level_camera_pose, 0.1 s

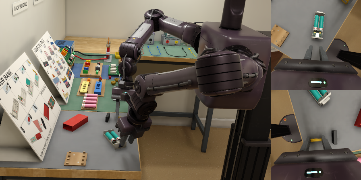R -10 612 1250, -3 96 -28, -99 0 10, 39. L 11 581 986, -21 91 37, 86 -1 51, 24. Base. Camera 639, 3 36 93, 100 -7 0
R497653562497596472401500510039 L503645497479591537586499551024 B500500500

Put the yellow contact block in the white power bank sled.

R497653563497596472401500510029
